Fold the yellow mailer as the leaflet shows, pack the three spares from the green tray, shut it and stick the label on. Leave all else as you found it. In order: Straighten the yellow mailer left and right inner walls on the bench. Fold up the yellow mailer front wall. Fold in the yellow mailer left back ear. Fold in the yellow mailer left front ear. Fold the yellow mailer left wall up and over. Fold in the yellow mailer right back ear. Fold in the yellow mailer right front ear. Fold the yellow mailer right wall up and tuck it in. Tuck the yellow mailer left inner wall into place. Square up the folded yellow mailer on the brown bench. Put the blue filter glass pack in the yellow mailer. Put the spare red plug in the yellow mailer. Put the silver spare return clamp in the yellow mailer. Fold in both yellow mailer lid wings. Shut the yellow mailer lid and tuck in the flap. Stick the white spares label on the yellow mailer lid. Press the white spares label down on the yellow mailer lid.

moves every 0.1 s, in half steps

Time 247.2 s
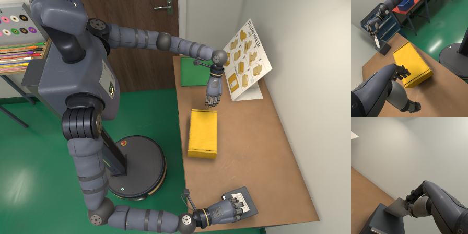C560 R549723278569570520567428519000t515542624i522552626m503554625r488548621l473550609e422703268 L533723409496598520512481597079t515500624i521406625m504406625r487405621l473405606e477680466

R486452528500504496500
R479468554500506496500
R473484582500510494500t501511496i498489495m501495497
R470496602502512490500e507426450
R466504609502514490500e520460476
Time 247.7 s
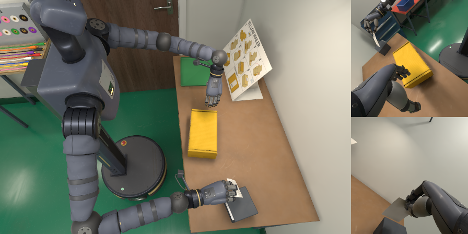C560 R544715291573567516565426516000t515542624i521552626m504554625r488548621l473550609e419687256 L532723409496598520512481597079t515500624i521406625m504406625r487405621l473405606e477680466

R468504607502514492500e518506504
R468502605500514492500e512544528
R468502607500514492500
R468502609502514492500
R468502609502514490500
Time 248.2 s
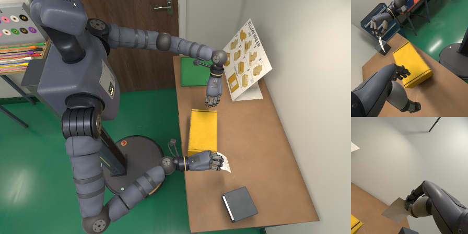C560 R535716320579561506560420506000t515542624i520552626m504554624r488548621l473550609e423699264 L532723409496598520512481597079t515500624i521406625m504406625r487405621l473405606e477680466

R468502605500512490500
R470502600500512492500
R473504592500512492500
R475504586502510494500
R477504576502508494500
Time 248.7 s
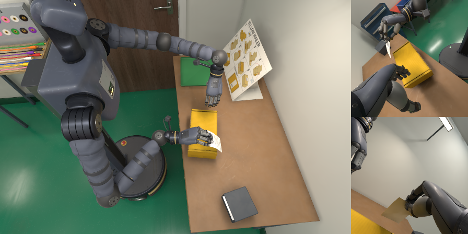C560 R527717349584554496554416498000t515542624i520552626m504554624r488548621l473550609e422718288 L532723409496598520512481597079t515500624i521406625m504406625r487405621l473405606e477680466

R479504568500508494500
R481504564500508494500
R483504558500508496500
R489502536
hold
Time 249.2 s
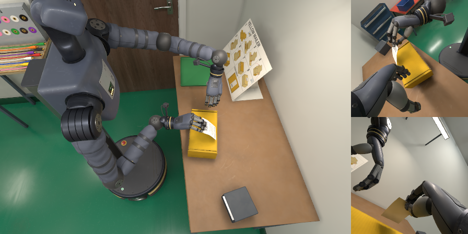C560 R522717365586550490550413495000t515542624i520552626m504554624r488548621l473550609e421725305 L532723409496598520512481597079t515500624i521406625m504406625r487405621l473405606e477680466

R500500500t502510496i500488495m500495497
hold
hold
hold
R498512500500502500500 L504502470
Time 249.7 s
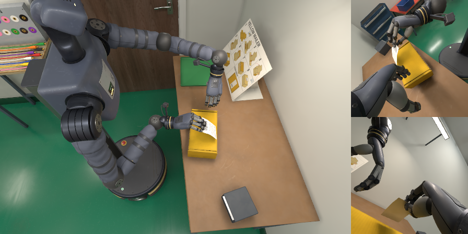C560 R522717365586550490550414495000t516541624i523551625m504554624r488548621l473550609e421725305 L532723409496598520512481597079t515500624i521406625m504406625r487405621l473405606e477680466

R498526500500504500500 L507504438
R498532500502506500500 L509504424
R496530500502506500500 L509504428
R490524502 L505506438
R484522504 L501508450
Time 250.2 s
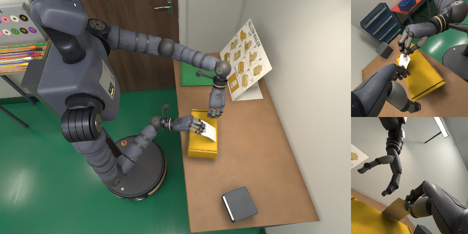C560 R521725365586550487550413492000t516541624i523551625m504553624r488548621l473550609e419726307 L534725391495598520513481597079t515500624i521406625m504406625r487405621l473405606e481679452

R480522504 L499510458
R480522502 L497510464
R484524502 L495512468
R486524502 L496514470
R486524502 L496514472
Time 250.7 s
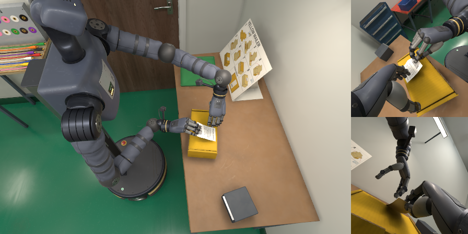C560 R516731366586550487550414492000t516541624i523551625m504553624r488548621l473550609e416726307 L534728381495598520512481597079t515500624i521406625m504406625r487405621l473405606e481680444

R486524502 L494514474
R488526502 L494514472
R490526502 L494516472e504492486
R494516500 L496522480e506488494
L498526490e502494498
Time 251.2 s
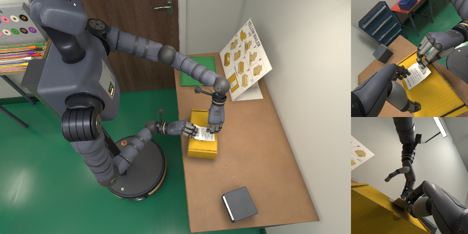C560 R513737366586550487549413492000t516541624i523551625m504553624r488548621l473550609e415726307 L532733375496598520512481597079t515500624i521406625m504406625r487405621l473405606e482679439

L498528496
L498524498e498500500
L498520500e502496502
Rm501494497r500498499 L500516502500498500500e502496502
hold
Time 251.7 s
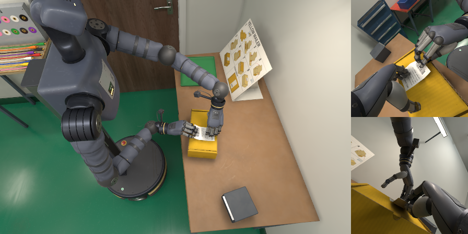C560 R513737366586550487550414492000t516541624i523551625m504553624r488548621l473550609e415726307 L532738374495598520512481597079t515500624i521406625m504406625r487405621l473405606e482679439

L500506502
Lm500499501
hold
hold
R500498500t500506498i498494498m500498499 Lm500498501
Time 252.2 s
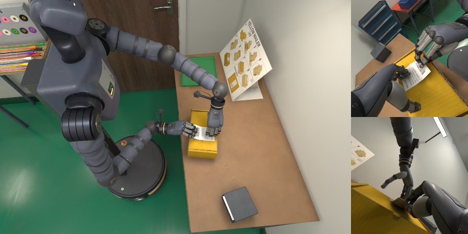C560 R513737366586550487550413492000t516541624i523551625m505553623r488547621l473550609e415726307 L532738374496598519512482598079t515500624i521406625m504407625r487405621l473405606e482679439

R500496500t501500500i500499500m500499500r500501500
R502494500500502500500t500498500i500502500m500502500r500502500l500502500 Lm499498501
R502494498t500497500i501503500m500503500r500504500l500503500
R500494498t500496500i501505500m500504500r500505500l500505500 Lm499497501
R500494498t499492500i500511500m500509501r500512501l499511500
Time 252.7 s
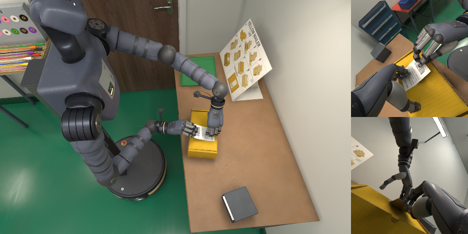C560 R513736366585550486549413492003t517537624i523554626m505555624r488550620l473553609e414726307 L532738374496598519512482598079t515500624i521406625m504407625r487405621l473405606e482679439

Rt499485500i499515500m500513501r500515501l499515500
Rt498484500l500514500
Rt498487499i499507500r500511500l500509500
Rt498492499i499502500m499503501l500505500 Lm499496500
Rt498496499i499501500
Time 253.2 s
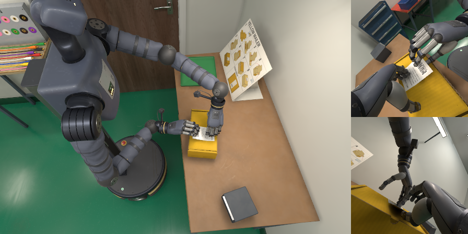C560 R514735366586550486549413492035t516519624i522569626m505568625r488569621l472571609e415726307 L532738374496598519512482598079t515500624i521406625m504406625r487405621l473405606e482679439

R494500502t497499500
R484500502t497501500
R474500504t498502500
R470500504t498502500 Lm498497501
R468500505t499503500e486498494
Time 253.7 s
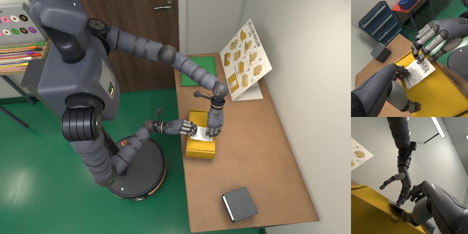C560 R510735366586550486549413492035t514520624i521569626m504569626r488570621l472572609e412726307 L532738374495598519512482598080t515500624i521406625m505405625r487405621l473405606e482679439

R470500502
R474496494500498504500t500502500
R482490470500494510500t500502500 Lm498498501
R495484442500492516500t501502500 Lm498499501
R507478422502490520500 Lm499500501
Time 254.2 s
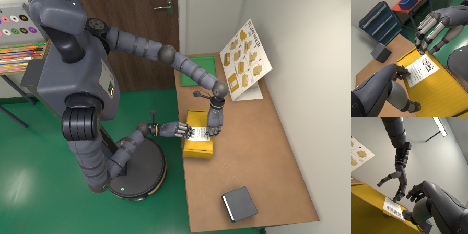C560 R504733360583555489555417493031t514523624i521569626m504569626r488570621l472572609e408723298 L532738374496598518512482598080t515500624i521406625m503404625r487405621l473405606e482679439

R513476416502488522500t501501500e500454402
R521490432502490518500 Lm499500501
R531508453502494512500
R534522475500496506500
R528530492
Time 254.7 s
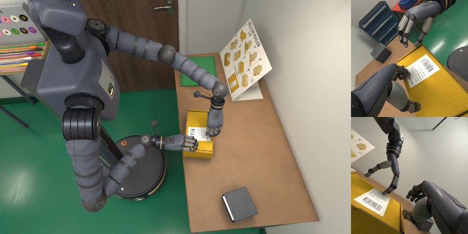C560 R510733345575567497566425497030t515524624i521569626m504569626r488570621l472572609e410714281 L532738373496598518512482598080t515500624i521406625m504405626r487405621l473405606e482679439

R516532498 Lm499499500
R506526500
R502514500
Lm500500501
Lm500501501
hold
L500506502
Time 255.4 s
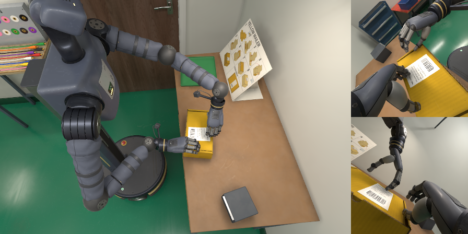C560 R512738345575567497566425497029t515526624i521569626m504569626r488570621l472572609e411715282 L532738374496598518512482598080t515500624i521406625m504405625r487405621l473405606e482679439

Rt501498501 L490496504
L474488506
Rt500497501 L452490507
L434496507m500500499
Rt500496501 L428500507500502500500
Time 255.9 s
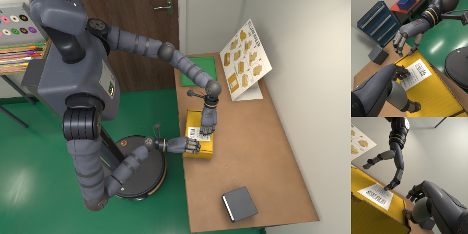C560 R512738345574567497567425497028t515526624i521569626m504569626r488570621l472572609e411715282 L522737375496598520512481597079t515500624i521406625m504406626r487405621l473405606e480682449

L430502505
Rt500495501 L444506505
L460512503e492508520
Rt500494501 L478514492
L490512482
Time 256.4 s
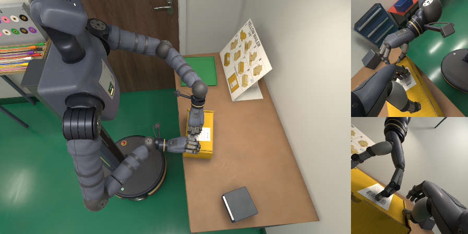C560 R512738345575567497566425497028t515526625i521569626m504569626r488570621l472572609e411715282 L509739375496598520512481597079t515500624i521406625m504405625r487405621l473405606e477685457

L496508470
Rt501494500 L497504468
L500504492
Rt501493500 L502504524m500496501
R500502502 L505504544m500496501
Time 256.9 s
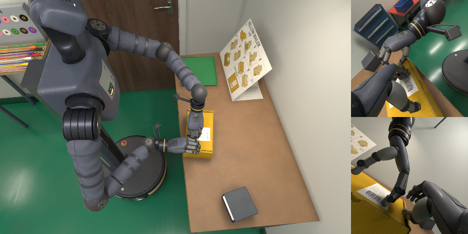C560 R512738344575566497566425497029t516525624i521569626m504569626r488570621l472572609e411715282 L508739372496598519513482598080t515500624i521406625m504405625r487405621l473405606e477686454

Rt499493501 L507506552
L509506550
L515506546m500508501
Rt497493501 L526506526m500507501
L538504507m500507501
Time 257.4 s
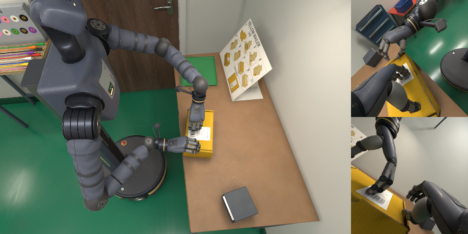C560 R512738345575566497566425497030t517524624i521569626m504569626r488570621l472572609e411715282 L511739382496598518513483598082t515500624i521406625m505401625r487405621l473405606e475686461

L540504493m499508501
Rt497493501 L532504485m498509501
Rt496493501 L516504472
L503504460
L497504452m499497500
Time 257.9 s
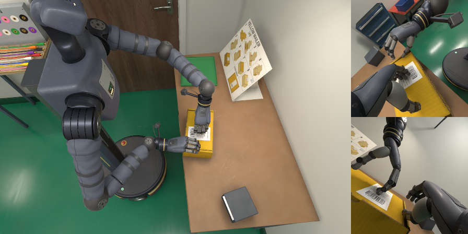C560 R512738345575566497566425497030t516524624i521569626m504569626r488570621l472572609e411715282 L517739376496598519513482598076t515500624i521406625m504413625r487405621l473405606e478684453

L499504452m499494500
L507502462m500493500
Rt496493501 L520502472m500491500
L532502483t500501500m500492500
L540502495m500492501
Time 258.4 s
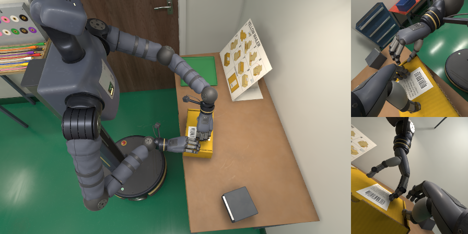C560 R512738345575566497566425497030t516525625i521569626m504569626r488570621l472572609e411715282 L520739367496598519513482597078t515500624i521406625m504408625r487405621l473405606e480683443

L534502513
L522504530m499495501e504490514
L513506546
L509506552m498502501
Rt495493500 L507506552m499505501
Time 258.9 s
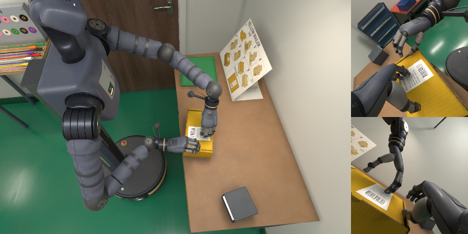C560 R512738345575566497566425497030t516525625i521569626m504569626r488570621l472572609e411715282 L525738375496598518513482598084t515501624i521406625m504398625r487405621l473405606e480681447

L507508548m499507501
Rt495493500 L504508530m500508500
Lm500508500
L502506506m501508500
Lm501509501
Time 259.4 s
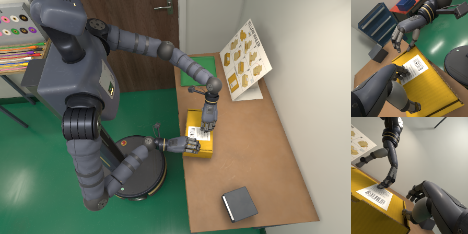C560 R512738345575566497566425497030t516525624i521569626m504569626r488570621l472572609e411715282 L526738380496598518513483598083t515501624i521406625m503401625r487405621l473405606e480682451

L500504508m501510501
Rt494493501 L490494506
L478486506
L456488509m500498500
L438498513m500495499
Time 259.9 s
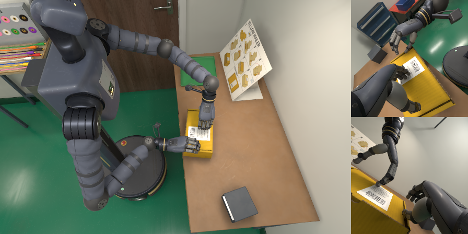C560 R512738345575567497566425497030t515525625i521569626m504569626r488570621l472572609e411715282 L521736382496598519512481597078t515501624i521406625m504410626r487405621l473405606e478682456

Rt495492500 L438504513
L450508511500502502500m500497500
Rt496492500 L472514506
L496516500
L520510496
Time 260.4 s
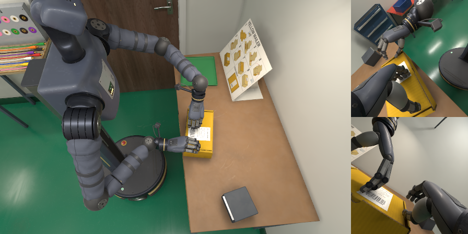C560 R512738345575566497566425497030t514524624i521569626m504569626r488570621l472572609e411715282 L510739385496598519513481597080t515501624i521406625m504406625r487405621l473405606e474686463

L538504493e514486478
L546504495
L548504495
L548502495
Rt497493501 L546502495m498498500
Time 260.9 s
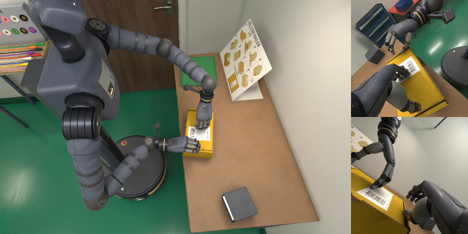C560 R512738345575566497566425497030t515524624i521569626m504569626r488570621l472572609e411715282 L521739384495598519514482597080t515501624i521406625m505407625r487405621l473405606e478683456

L540498495
L530492494
L506486488m499498500
L478484480m501500500
L453492469
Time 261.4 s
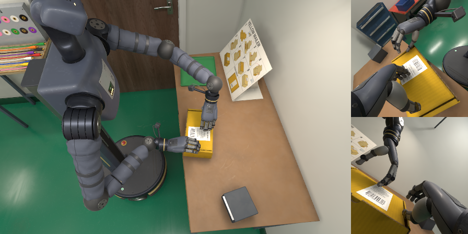C560 R512738345575567497566425497030t515524624i521569626m504569626r488570621l472572609e411715282 L524736381495598519514481597081t515501624i521406625m503405625r487405621l473405606e480681452

L437500457
L431504451
L437506455
L456514471
L480520486500500500500e498506498
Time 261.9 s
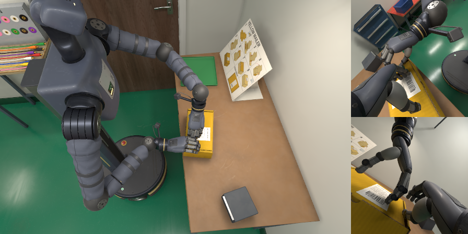C560 R512738345575567497566425497030t515524624i521569626m504569626r488570621l472572609e411715282 L509737371496598520513481597081t515501624i521406625m504405625r487405621l473405606e477686452

L508514496
L530506498
L544504495m499500501
L548502495
L546502495
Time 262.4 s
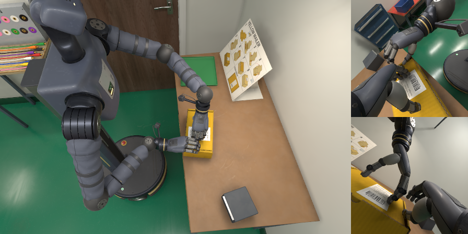C560 R512738345575566497566425497030t515524624i521569626m504569626r488570621l472572609e411715282 L514739369496598519514482597080t515501624i521406625m505407625r487405621l473405606e479684447

L546502497m499498501
L548502497
L544504495e511476466
L528504498m498498500
L514504502
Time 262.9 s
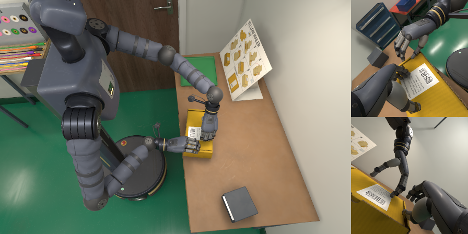C560 R512738345575566497566425497030t515524624i521569626m504569626r488570621l472572609e411715282 L525738368496598519514482597080t515501624i521406625m505406625r487405621l473405606e482679439

Rt497492500
hold
R502500498t498488500i500504500m500504500r500504500l500504500 L502500502
R500480496t498478500i500512500m500512500r500512500l500512500 L502480508
R500458492t498476499i500512500m500512500r500512500l501510500 L502456520
